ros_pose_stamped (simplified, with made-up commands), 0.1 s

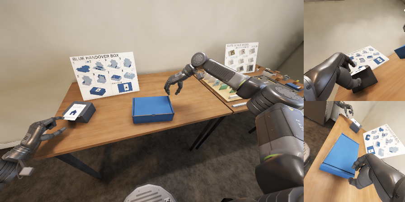R 557 -268 938, 0 0 -100, 30 95 0, 29, tips 15 25 125, 21 69 125, 4 69 125, -13 70 122, -28 72 109. L 506 341 885, 71 -51 -48, -47 16 -87, 26, tips 15 -19 124, 15 -75 125, 6 -44 75, -10 -40 66, -22 -39 60. Base. Head -14 39. Camera 120 -20 1331, 70 -19 -69, -24 -97 2
right_pose: {position: {x: 0.5573, y: -0.2676, z: 0.9384}, orientation: {x: -0.153, y: -0.988, z: 0.002, w: 0.001}}
right_gripper: {position: 0.0294}
right_thumb: {thumb_x: 0.0145, thumb_y: 0.0247, thumb_z: 0.1246}
right_index: {index_x: 0.0206, index_y: 0.0688, index_z: 0.1249}
right_middle: {middle_x: 0.0043, middle_y: 0.0695, middle_z: 0.1255}
right_ring: {ring_x: -0.0126, ring_y: 0.0696, ring_z: 0.1216}
right_little: {little_x: -0.0276, little_y: 0.0717, little_z: 0.1094}
left_pose: {position: {x: 0.5058, y: 0.3407, z: 0.8846}, orientation: {x: -0.447, y: 0.737, z: -0.468, w: 0.198}}
left_gripper: {position: 0.0255}
left_thumb: {thumb_x: 0.0149, thumb_y: -0.0186, thumb_z: 0.1243}
left_index: {index_x: 0.0151, index_y: -0.0747, index_z: 0.1251}
left_middle: {middle_x: 0.0062, middle_y: -0.0436, middle_z: 0.0746}
left_ring: {ring_x: -0.0099, ring_y: -0.0400, ring_z: 0.0659}
left_little: {little_x: -0.0216, little_y: -0.0389, little_z: 0.0600}
base: {forward: 0.0000, left: 0.0000, turn_left: 0.000}
head: {pan: -0.242, tilt: 0.677}

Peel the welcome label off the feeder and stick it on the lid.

right_pose: {position: {x: 0.5578, y: -0.2680, z: 0.9381}, orientation: {x: -0.153, y: -0.988, z: 0.002, w: 0.001}}
right_gripper: {position: 0.0293}
right_thumb: {thumb_x: 0.0147, thumb_y: 0.0245, thumb_z: 0.1246}
right_index: {index_x: 0.0205, index_y: 0.0690, index_z: 0.1249}
right_middle: {middle_x: 0.0044, middle_y: 0.0697, middle_z: 0.1255}
right_ring: {ring_x: -0.0126, ring_y: 0.0702, ring_z: 0.1216}
right_little: {little_x: -0.0275, little_y: 0.0724, little_z: 0.1087}
left_pose: {position: {x: 0.5281, y: 0.3325, z: 0.8797}, orientation: {x: -0.438, y: 0.732, z: -0.480, w: 0.204}}
left_gripper: {position: 0.0203}
left_thumb: {thumb_x: 0.0149, thumb_y: -0.0225, thumb_z: 0.1243}
left_index: {index_x: 0.0151, index_y: -0.0706, index_z: 0.1251}
left_middle: {middle_x: 0.0069, middle_y: -0.0436, middle_z: 0.0742}
left_ring: {ring_x: -0.0098, ring_y: -0.0402, ring_z: 0.0661}
left_little: {little_x: -0.0212, little_y: -0.0388, little_z: 0.0595}
base: {forward: 0.0001, left: 0.0000, turn_left: 0.000}
